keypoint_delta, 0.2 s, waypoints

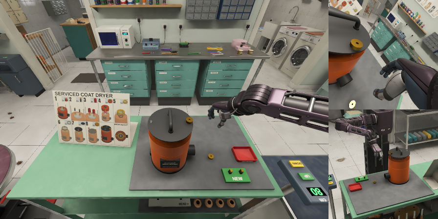R 207 390 369, 1 100 -1, -30 1 95, 38, tips 12 14 104, 20 65 105, 5 65 105, -9 34 56, -18 33 50. Base. Camera 653, 0 66 75, 100 0 0

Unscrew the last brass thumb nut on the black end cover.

R472451505472500493526500506t500501500i500500500m500499500l500500500 B500500500
